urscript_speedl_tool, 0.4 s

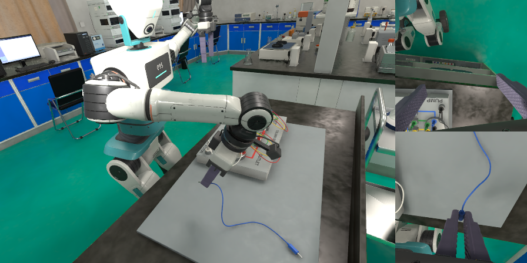R -8 424 429, -40 89 22, -47 0 -88, 11. L 33 252 1144, 0 100 0, 31 0 95, 128. Base. Camera 558, -4 52 85, 100 8 0

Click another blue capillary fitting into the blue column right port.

speedl(in_tool([0.027, -0.175, -0.151, -0.02, 0.93, 0.01]), a=5) # right
rq_move(255) # right
speedl(in_tool([0.000, 0.000, 0.000, 0.00, 0.00, 0.00]), a=5) # left
rq_move(0) # left
set_base([0.000, 0.000, 0.000])
